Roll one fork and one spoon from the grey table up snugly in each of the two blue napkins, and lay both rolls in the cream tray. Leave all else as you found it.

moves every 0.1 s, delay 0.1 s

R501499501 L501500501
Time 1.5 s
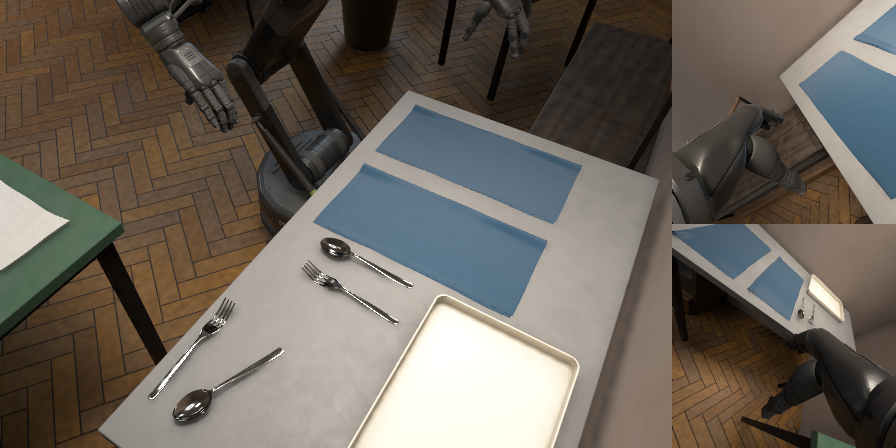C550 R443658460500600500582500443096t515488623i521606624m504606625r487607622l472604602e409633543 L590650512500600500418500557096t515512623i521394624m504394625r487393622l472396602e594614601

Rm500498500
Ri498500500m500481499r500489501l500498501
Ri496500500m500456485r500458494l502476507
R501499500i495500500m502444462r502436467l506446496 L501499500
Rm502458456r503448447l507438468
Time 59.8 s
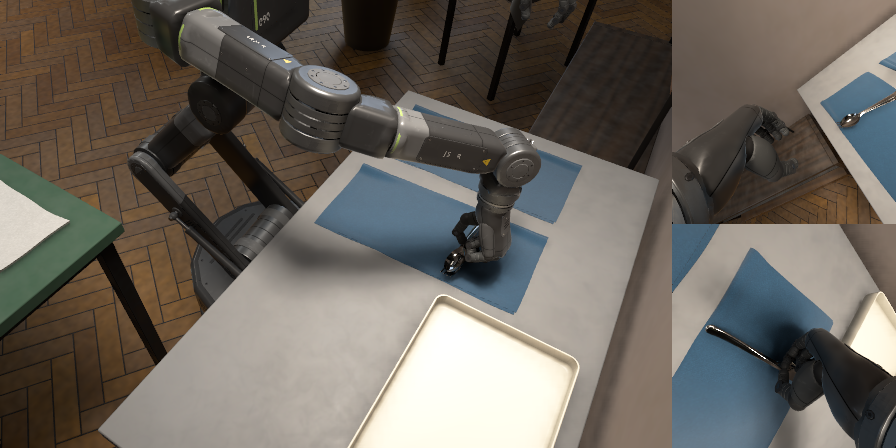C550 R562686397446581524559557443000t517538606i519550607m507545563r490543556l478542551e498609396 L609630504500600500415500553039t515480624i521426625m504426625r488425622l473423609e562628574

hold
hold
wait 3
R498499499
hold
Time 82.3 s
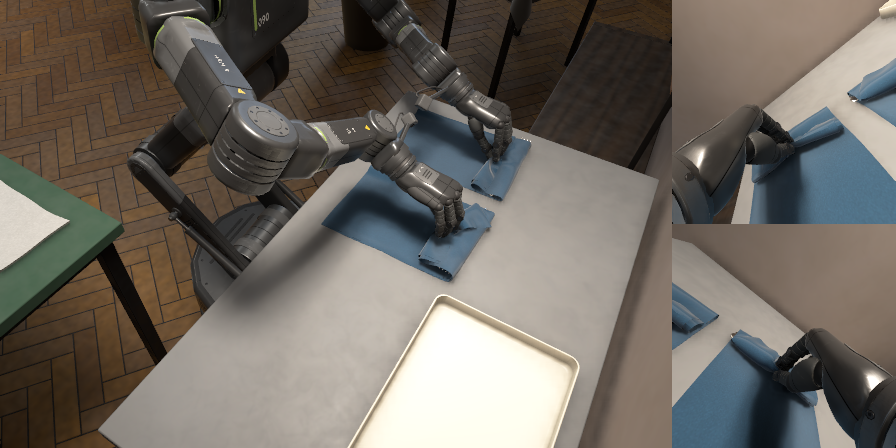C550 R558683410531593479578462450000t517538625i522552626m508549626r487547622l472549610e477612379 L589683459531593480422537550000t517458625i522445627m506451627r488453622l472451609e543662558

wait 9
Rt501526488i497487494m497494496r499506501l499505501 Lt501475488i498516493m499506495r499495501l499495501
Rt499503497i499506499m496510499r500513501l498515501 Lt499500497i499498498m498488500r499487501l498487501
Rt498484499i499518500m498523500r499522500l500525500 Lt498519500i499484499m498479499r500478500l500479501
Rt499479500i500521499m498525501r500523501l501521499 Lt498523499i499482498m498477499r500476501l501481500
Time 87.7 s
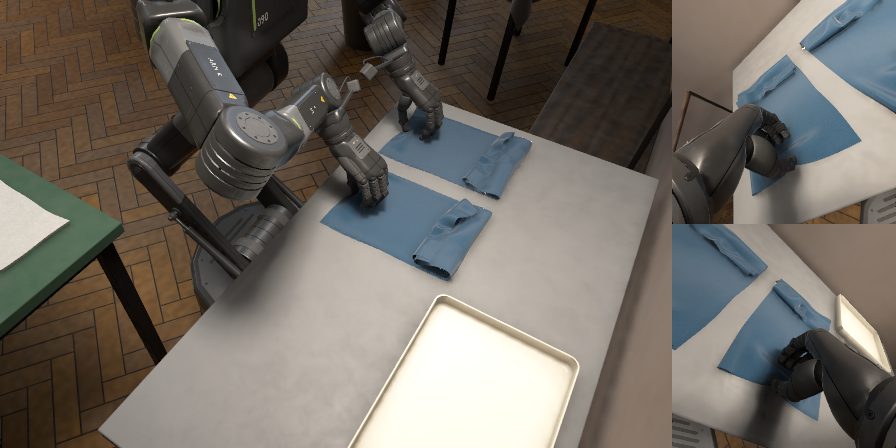C550 R520688434500600500585500447024t515526625i521565625m504565626r488564622l472566609e474613377 L550688483500600500415500553026t515475624i521433625m504435625r488436622l472433609e536665571

Rt500506500i500496500m500494500r500495500l500495500 Li500504500m500505500r500505500l500505500
R500503499t501507499i500496500m500494499r500495500l500495500 Lt501495500i500504500m500505500r500505500l500505500
Rt501507499i500496500m500494499r500495500l500495500 Lt501495500i500504500m500505500r500505500l500505500
Rt501507500i500495500m500494500r500495500l500495500 Lt501495500i500504500m500505500r500505500l500505500
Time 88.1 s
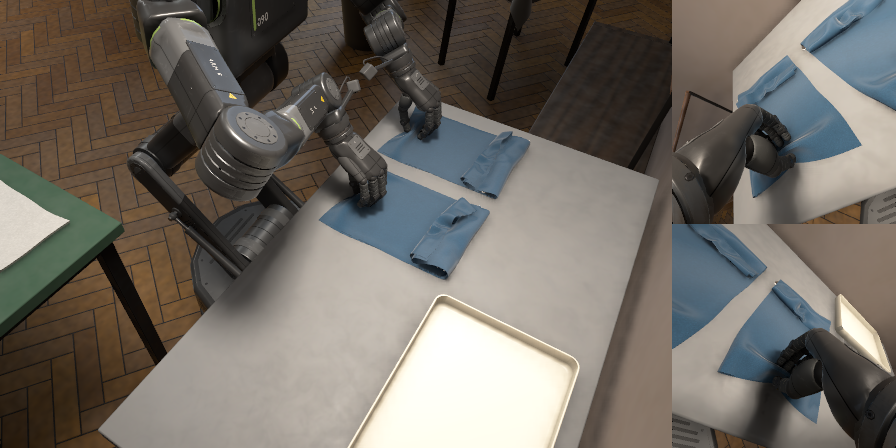C550 R520688434500600500585500447014t514531625i521561625m504560625r488558622l472560609e474613377 L550688483500600500415500553018t515472624i521437625m504440625r488441622l472439609e536665571

Ri500495500r500495500l500495500 Lt500494500i500504500m500505500r500505500l500506500
Rt500504500i500495500m500495500r500495500l500495500 Lt500494500i500504500m500505500r500505500l500506500
Rt500506500i500494500m500495500r500495500l500494500 Lt500494500i500504500m500506500r500505500l500506500
Rt500507500i500494500m500495500r500495500l500494500 Lt501494500i500505500m500506500r500505500l501506500
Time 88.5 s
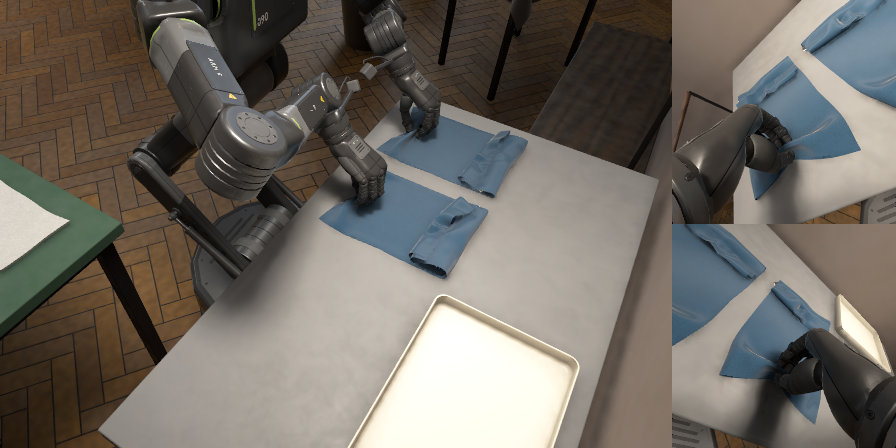C550 R520688434500600500585500447004t515537625i521557626m504554625r487552622l472554609e474613377 L550688483500600500415500553007t514466625i521442625m504445626r488448622l472446609e536665571

Ri500494500m500494500r500495500 Lt501494500i500505500m500506500r500505500
R500502499t500503499i500492498m500494499 L500503500t501493499i500505500m500506499
R502498498t501511497m501496498 L502498499t501492500i500505500
R504491497t502525491i499487495m501493496 L505491497t501497499i500506499m501502499
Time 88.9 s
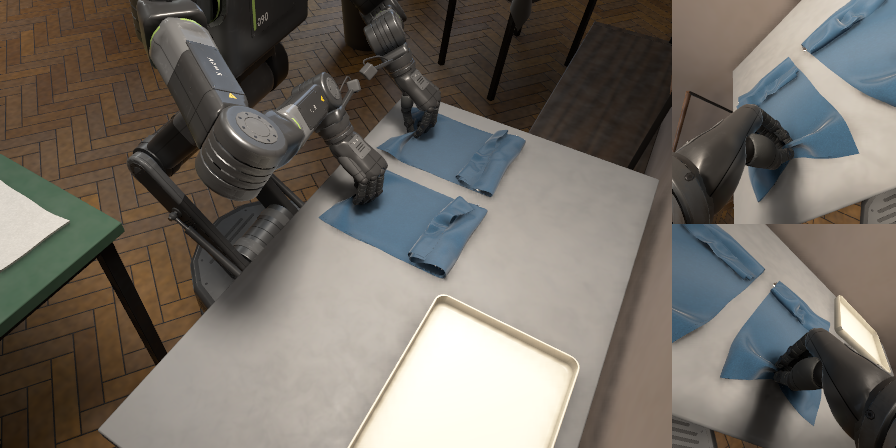C550 R520687434500600499585500447000t515537626i522552626m503551627r487547622l472549609e474613377 L551687483500600500415500553000t515463626i521447626m503450626r488453622l473451609e536665571

R511478493t504537483i498482492m502490494e497481495 L511478493t500495499m501502499
R517469488t504539480i497480490m501489494e496472495 L517468489t501482493i499509496m501507497
R526467483500500499500 L525466484t503469487i498514494m501510496
R532471480 L532470480t505460480i498519491m501512494
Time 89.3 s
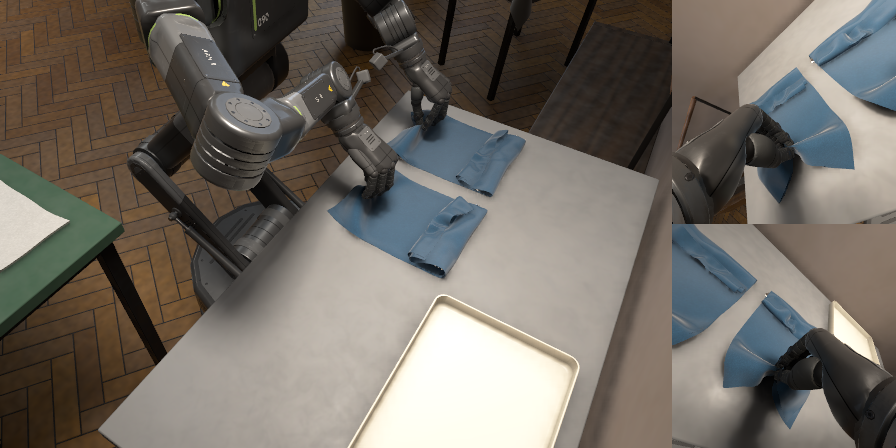C550 R527677429500600499585500447000t515541625i522553626m504550626r487546622l472549609e472604376 L557677479500600500415500553000t515463626i520448626m504451626r488453622l473451609e542662564

R537474477 L537474476499500499500
R539479475t504536481e499484500 L538479475
R541482474499500499500e503487502 L541482474
R541485474e507489504 L542485474499500499500
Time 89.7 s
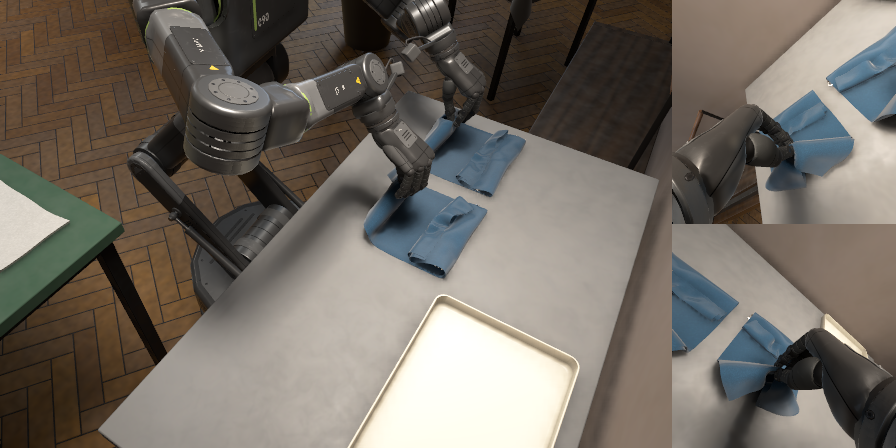C550 R543669419500600499585499447000t516541625i522553626m503549626r487546622l472549609e471598375 L573668469501600500415501553000t517461625i521447626m508450627r488453622l473451609e550656552

R541489474e508494504 L541489474
R541492473499500498500e511497506 L542492474499500498500
R541497474e513501507 L541497474
R541502474e515504508 L541502474499500498500
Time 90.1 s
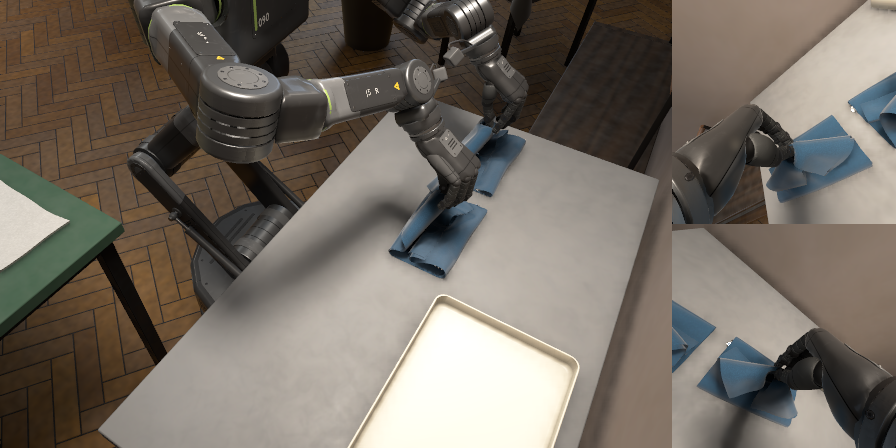C550 R558666410501600498585498447000t516541625i522553626m503549626r487546622l472549609e474596377 L588665459501600499416501554000t517461625i521447626m508450627r488453622l473451609e554652545

R541507474499500498500e519507511 L541507473
R540511475 L541512475498500498500
R538517476499500498500 L539517476498500497500
R536521477499500498500 L537521477
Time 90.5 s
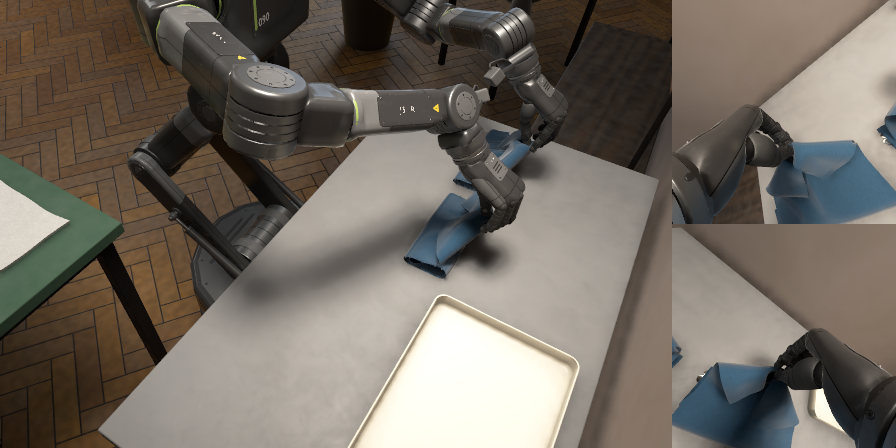C550 R577670398503600498585496447000t516541625i522553626m503549626r487546622l472549609e484600383 L607670447503600498416503554000t518461625i521447626m508450627r488453622l473451609e556645532

R533523479499500497500 L534523478499500497500
R531522481 L532522480498500497500
R527520483499500498500e522518520 L528521483
R524517485e521516521 L525518485
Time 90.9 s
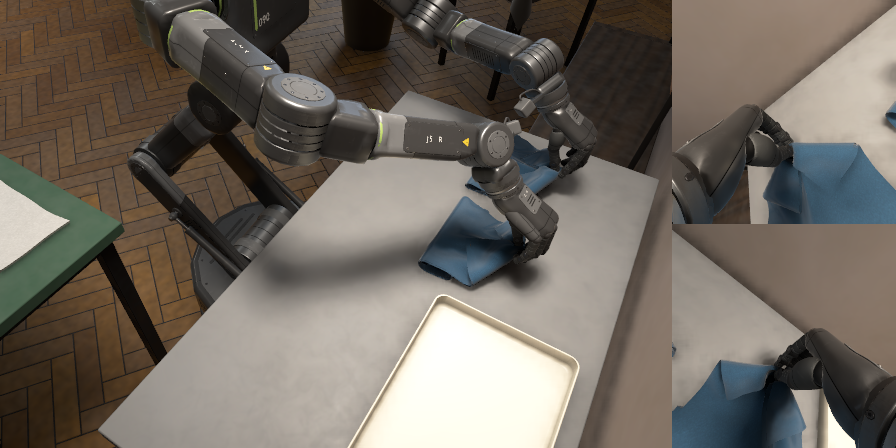C550 R590679389505600497585494447000t516541625i522553626m503549626r487546622l472549609e492608390 L621679439505600497416506554000t518461625i521447626m508450627r488453622l473451609e556640520

R520514488 L520514487
R515511491499501499500 L516510490
R510506494 L510507494
R505503497 L506503497
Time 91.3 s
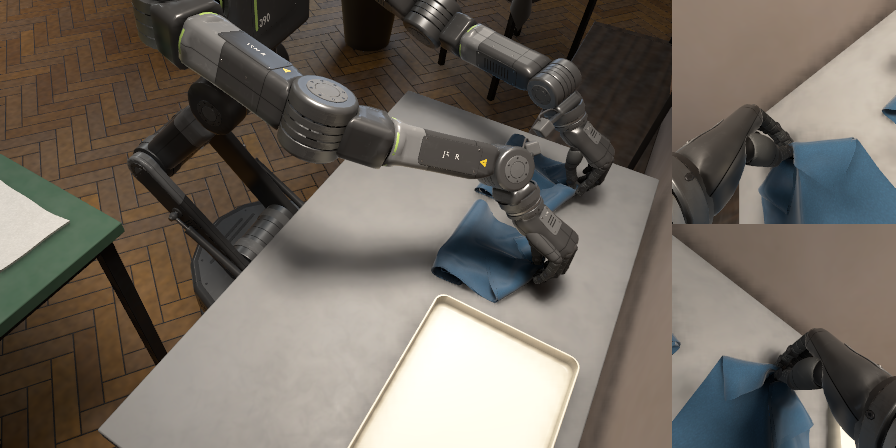C550 R597684385505600496584493447000t516541625i522553626m503549626r487546622l472549609e497612395 L627684434505600497416506554000t518461625i521447626m508450627r488453622l473451609e555635512

R502501499 L502501500
R500500500
hold
hold
